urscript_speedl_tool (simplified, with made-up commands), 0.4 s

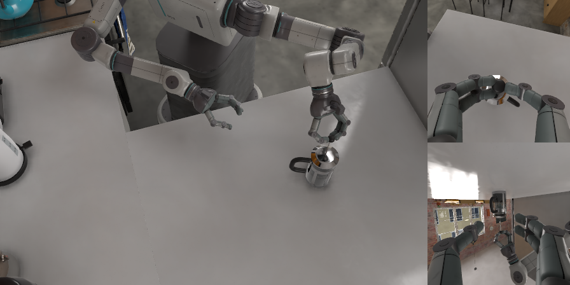R 28 1372 888, 83 24 -50, 51 0 86, 52, tips 0 -35 146, 12 34 147, -12 35 147. L 315 1240 720, 23 79 -57, -90 -4 -43, 12, tips 0 17 130, 12 -13 130, -12 -12 130. Camera 1490, -2 87 50, 100 3 0

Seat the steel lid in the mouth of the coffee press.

right: speedl(in_tool([0.000, 0.000, 0.000, 0.00, 0.00, 0.00]), a=5)
right: rq_move(148)
right: set_thumb([0.000, 0.000, 0.000])
right: set_index([0.000, 0.000, 0.000])
right: set_middle([0.000, 0.000, 0.000])
left: speedl(in_tool([-0.002, -0.002, 0.001, 0.00, 0.00, 0.00]), a=5)
left: rq_move(255)
left: set_thumb([0.000, 0.000, 0.000])
left: set_index([0.000, 0.000, 0.000])
left: set_middle([0.000, 0.000, 0.000])
